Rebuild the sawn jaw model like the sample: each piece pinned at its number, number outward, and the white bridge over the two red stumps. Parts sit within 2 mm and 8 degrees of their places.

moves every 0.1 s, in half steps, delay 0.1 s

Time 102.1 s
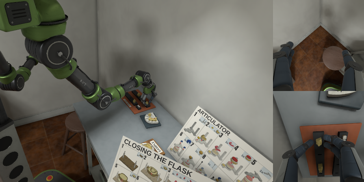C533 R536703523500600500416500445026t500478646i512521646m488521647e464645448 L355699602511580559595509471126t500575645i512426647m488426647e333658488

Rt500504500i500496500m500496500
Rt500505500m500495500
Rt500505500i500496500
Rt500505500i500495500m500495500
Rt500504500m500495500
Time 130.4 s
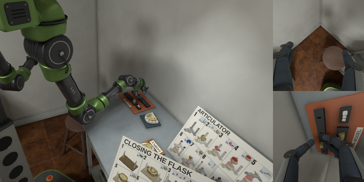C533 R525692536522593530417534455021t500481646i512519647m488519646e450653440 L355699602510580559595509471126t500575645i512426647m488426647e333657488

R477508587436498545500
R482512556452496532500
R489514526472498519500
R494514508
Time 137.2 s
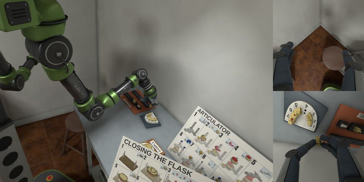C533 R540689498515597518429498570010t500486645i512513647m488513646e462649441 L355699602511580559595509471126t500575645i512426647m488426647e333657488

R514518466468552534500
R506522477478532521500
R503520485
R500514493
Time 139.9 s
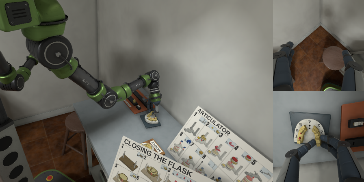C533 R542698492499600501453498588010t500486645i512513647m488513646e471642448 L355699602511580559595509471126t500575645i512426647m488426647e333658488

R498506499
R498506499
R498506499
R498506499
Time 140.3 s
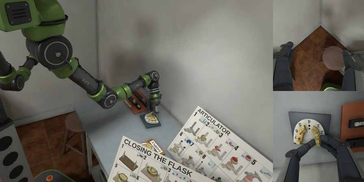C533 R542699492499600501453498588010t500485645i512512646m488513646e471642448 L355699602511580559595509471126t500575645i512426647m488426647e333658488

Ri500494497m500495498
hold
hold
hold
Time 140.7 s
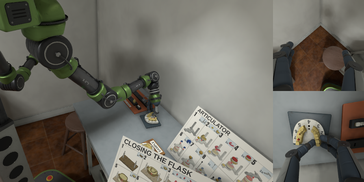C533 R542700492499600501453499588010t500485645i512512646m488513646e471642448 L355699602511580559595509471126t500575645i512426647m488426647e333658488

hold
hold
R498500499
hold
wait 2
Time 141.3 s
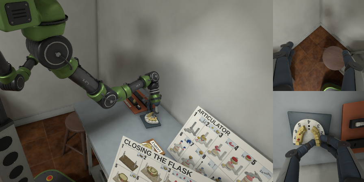C533 R542700492499600501453499588010t500485645i512512646m488513646e471642448 L355699602511580559595509471126t500575645i512426647m488426647e333658488

Rt500504499i500497499m500497499
Rt500501500i500499500m500499500
Rt500498500i500502500m500502500
Rt500497500i500503500m500503500
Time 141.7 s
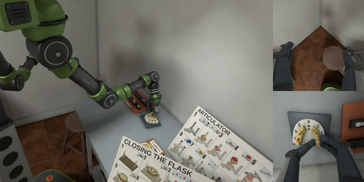C533 R542700492499600501453499588012t500484646i512513646m488514647e471642448 L355699602511580559595509471126t500575645i512426647m488426647e333658488

R498500499t500497500i500503500m500503500
hold
Ri500502500m500502500
Ri500502500m500502500
R498494499i500502500
R498486499
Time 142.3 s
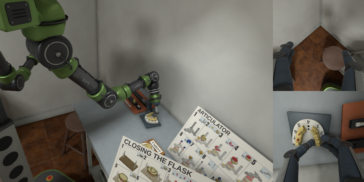C533 R542700493499600501453498588019t500481646i512517646m488517647e471642448 L355699602511580559595509471126t500575645i512426647m488426647e333658488

R498474499
R500462497i500501500
R496460499504496498500
R492464504513488492500
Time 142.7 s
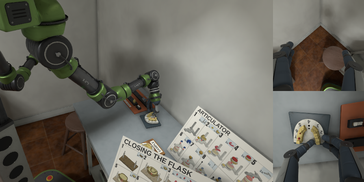C533 R542697493499600501453498588020t500481646i512518646m488518647e471642448 L355699602511580559595509471126t500575645i512426647m488426647e333658488

R484472508522472483500
R477480515529454474500
R472482519533438464500
R468486524533428457500
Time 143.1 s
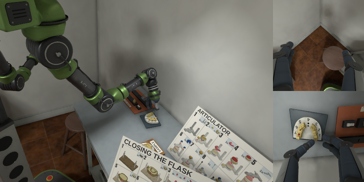C533 R540693495507599512440494580020t500481646i512518646m488518647e462649441 L355699602511580559595509471126t500575645i512426647m488426647e333658488

R465488529531420453500
R462490532525418451500
R460492535520416451500
R457494540513416450500
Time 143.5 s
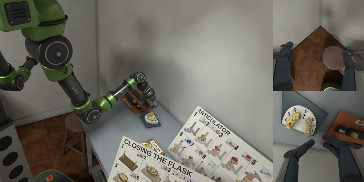C533 R536691500520592532412502548020t500481646i512518646m488518647e448657428 L355699602511580559595509471126t500575645i512426647m488426647e333657488

R451494548506414453500
R444496561495414455500
R437496571480418466500
R433498580462426481500
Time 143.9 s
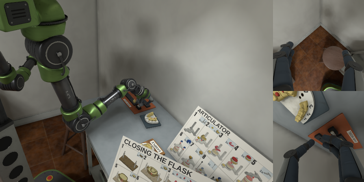C533 R528690508524587544403524505020t500481646i512518646m488518647e440660421 L355699602511580559595509471126t500575645i512426647m488426647e333657488

R434502583446436501500
R439506582432444516500
R446510572429452523500
R457514558437460524500
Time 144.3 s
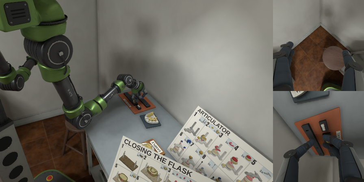C533 R519691520513596525408521466020t500481646i512518646m488518647e447656434 L355699602511580559595509471126t500575645i512426647m488426647e333657488

R468518538452470520500
R481520520
R490516507
R496510499
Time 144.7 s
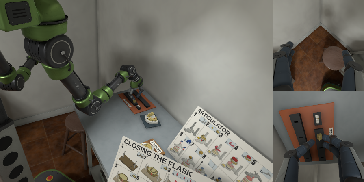C533 R514695526501600501414501449020t500481646i512518646m488518647e452651445 L355699603511580559595509471126t500575645i512426647m488426647e333658488

hold
hold
hold
hold
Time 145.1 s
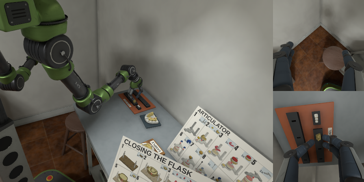C533 R514696527500600500414500449020t500481646i512518646m488518647e452651445 L355699602511580559595509471126t500575645i512426647m488426647e333658488

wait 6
R502508497t500497500i500503500m500503500
R502518497
R501528496
R500532497
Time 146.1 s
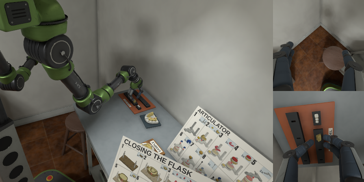C533 R514698526500600500414500449025t500478646i512521646m488520647e452651445 L355699602511580559595509471126t500575645i512426647m488426647e333658488

R500528497
R500522497
R500514497
R500508497
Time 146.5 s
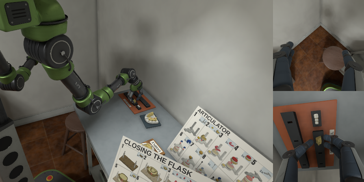C533 R514702526500600500414500449026t500478646i512521646m488521647e452651444 L355699602511580559595509471126t500575645i512426647m488426647e333658488

R500504497
hold
hold
hold
Rt500505500i500496500m500496500
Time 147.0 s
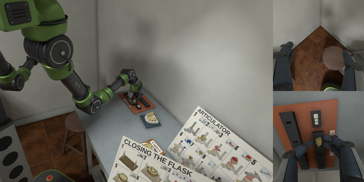C533 R514702526500600500414500449026t500478646i512521646m488521647e452651444 L355699602511580559595509471126t500575645i512426647m488426647e333658488

Rm500495500
Rt500505500i500496500m500495500
Rt500505500i500495500m500495500
Rt500504500m500495500
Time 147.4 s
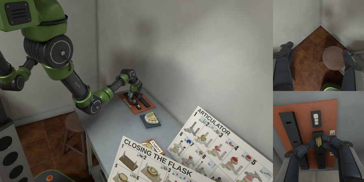C533 R514702526500600500414500449016t500484646i512517646m488516647e452651444 L355699602511580559595509471126t500575645i512426647m488426647e333658488

Ri500495500
Rt500503498i500498499m500498499
Rt500507497i500497498m500496498
Rt500508497i500496498m500495498
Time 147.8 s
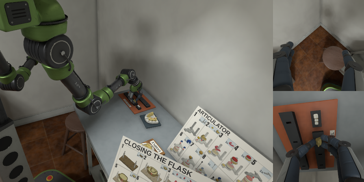C533 R514702526500600500414500449011t500486645i512514646m488514647e452651444 L355699602511580559595509471126t500575645i512426647m488426647e333658488

R501494498
R501488498i500495499m500494498
R500480500t500507497i500494498m500493497
R498478499
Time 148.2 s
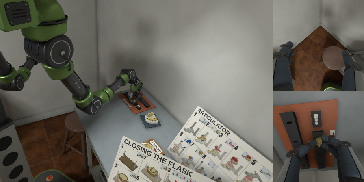C533 R514701526500600500414500449010t500487645i512514646m488513646e452651444 L355699602511580559595509471126t500575645i512426647m488426647e333658488

R498478499
R500482497
R500486497
hold
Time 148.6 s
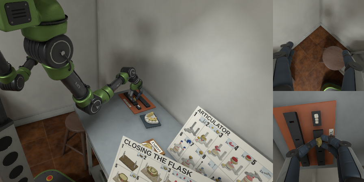C533 R514698526500600500414500449010t500487645i512514646m488513646e452651444 L355699602511580559595509471126t500575645i512426647m488426647e333658488

hold
hold
hold
R501482496503500500500
R503464492509500494500
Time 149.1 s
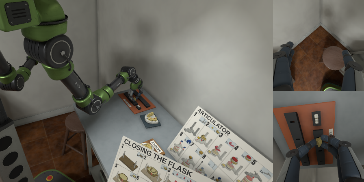C533 R514698526500600500414500449010t500487645i512514646m488513646e452651444 L355699602511580559595509471126t500575645i512426647m488426647e333658488

R510454475526496481500
R517456456540490467500
R524464431554486455500
R532470417560484447500
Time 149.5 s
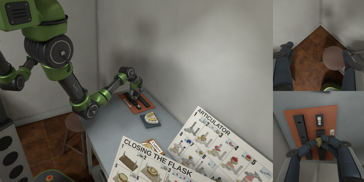C533 R516692523510599513416515448010t500487645i512514646m488513646e449654438 L355699603511580559595509471126t500575645i512426647m488426647e333658488

R540476403555490446500
R548480392545496451500
R554486386522506469500
R560490385499516492500
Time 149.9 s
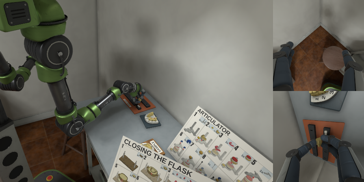C533 R523688507535585540428552453010t500487645i512514646m488513646e433661413 L355699602511580559595509471126t500575645i512426647m488426647e333657488

R558496394474524519500
R556500405459528540500
R552504417451528556500
R545508429449526562500
